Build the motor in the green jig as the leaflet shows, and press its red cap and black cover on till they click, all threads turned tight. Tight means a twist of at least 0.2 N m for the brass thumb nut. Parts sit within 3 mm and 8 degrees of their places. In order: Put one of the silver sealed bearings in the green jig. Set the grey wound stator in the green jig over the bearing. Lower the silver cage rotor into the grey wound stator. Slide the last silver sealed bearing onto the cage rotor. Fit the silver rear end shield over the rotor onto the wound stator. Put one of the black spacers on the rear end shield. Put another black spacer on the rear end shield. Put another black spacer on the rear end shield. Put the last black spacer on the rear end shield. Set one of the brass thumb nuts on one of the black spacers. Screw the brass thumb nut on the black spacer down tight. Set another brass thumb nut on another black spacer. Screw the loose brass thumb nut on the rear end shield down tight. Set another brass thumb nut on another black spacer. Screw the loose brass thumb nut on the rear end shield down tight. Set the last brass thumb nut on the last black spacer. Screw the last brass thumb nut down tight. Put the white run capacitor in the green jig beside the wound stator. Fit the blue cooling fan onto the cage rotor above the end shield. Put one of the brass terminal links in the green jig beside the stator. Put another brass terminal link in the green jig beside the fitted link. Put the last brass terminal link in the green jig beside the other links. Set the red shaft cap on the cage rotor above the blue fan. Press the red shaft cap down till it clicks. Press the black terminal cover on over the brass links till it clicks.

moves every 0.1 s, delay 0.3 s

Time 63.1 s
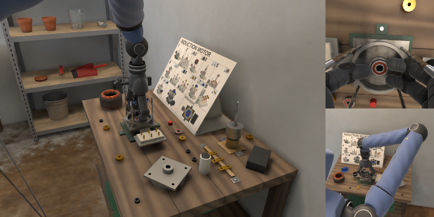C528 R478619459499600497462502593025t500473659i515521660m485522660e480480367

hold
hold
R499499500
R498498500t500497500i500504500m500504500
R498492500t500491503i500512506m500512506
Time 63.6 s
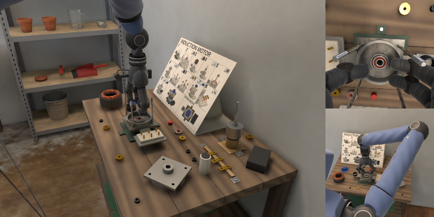C528 R478613459498600497462502593032t500472659i515527660m485526660e478476365

R499483501t500487511i500515515m500515515
R499470501t500478517i500523516m500523516
R499458501t500471513i500526510m500526510e487477493
R497454503t500470507i500526504m500527504e485474495
R495456507i500519501m500519501e487478499
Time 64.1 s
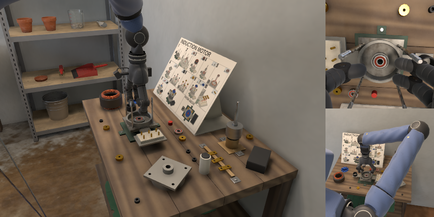C528 R478610459498600497462502593051t500464663i515537668m485537667e477475364

R489467516e491484508
R483477525500500500500t500497499
R475489536
R470498543500500499500e500500539
R468507546e501504544
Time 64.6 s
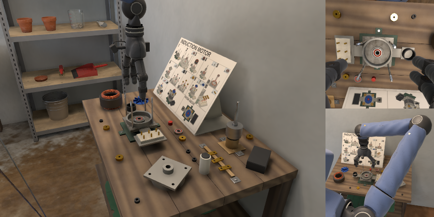C528 R476588462498600498462502592120t500427677i515570678m485570678e470462363

R467513545501500500500e503510544
R468518544502500500500e504514544
R470522542e503516544
R470525541e502519545
R472526538e501520542
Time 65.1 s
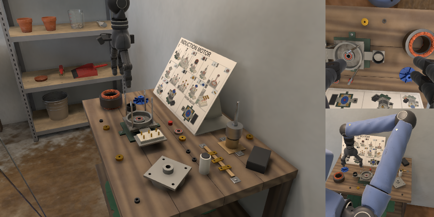C528 R460589485499600498462502593122t500427676i515571678m485571678e469462386

R477525531502500499500
R483522523
R490517513
R495511506
R497505502
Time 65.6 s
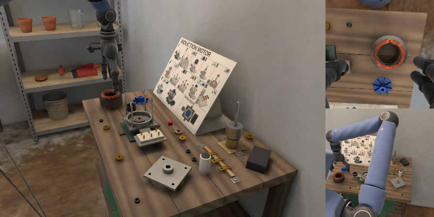C528 R445603506500600499462501593122t500427676i515571678m485571678e468471410

R498500501
hold
hold
R499504500
R498511500
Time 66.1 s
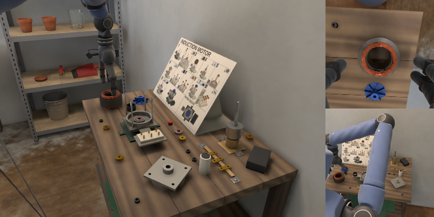C528 R443608510500600500462500593122t500427676i515571678m485571678e469475415

R498518500e504512506
R498523500e505514506
R498522500
R499517500
R499511500
